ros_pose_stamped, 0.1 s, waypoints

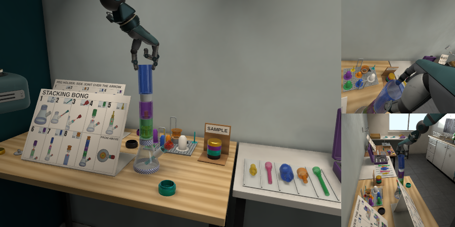R 493 -183 385, 7 12 -99, 81 -59 -1, 29, tips 15 16 125, 15 75 125, 7 45 64. Base. Camera -213 -715 466, 82 50 -27, 52 -85 2
pose: {position: {x: 0.4933, y: -0.1832, z: 0.3849}, orientation: {x: -0.889, y: -0.454, z: -0.056, w: 0.037}}
gripper: {position: 0.0290}
thumb: {thumb_x: 0.0148, thumb_y: 0.0157, thumb_z: 0.1246}
index: {index_x: 0.0152, index_y: 0.0748, index_z: 0.1252}
middle: {middle_x: 0.0065, middle_y: 0.0446, middle_z: 0.0637}
base: {forward: 0.0000, left: 0.0000, turn_left: 0.000}

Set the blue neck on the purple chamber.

pose: {position: {x: 0.4955, y: -0.1797, z: 0.3848}, orientation: {x: -0.889, y: -0.454, z: -0.056, w: 0.037}}
gripper: {position: 0.0142}
thumb: {thumb_x: 0.0168, thumb_y: 0.0277, thumb_z: 0.1226}
index: {index_x: 0.0163, index_y: 0.0637, index_z: 0.1233}
middle: {middle_x: 0.0066, middle_y: 0.0447, middle_z: 0.0636}
base: {forward: 0.0007, left: 0.0000, turn_left: 0.000}
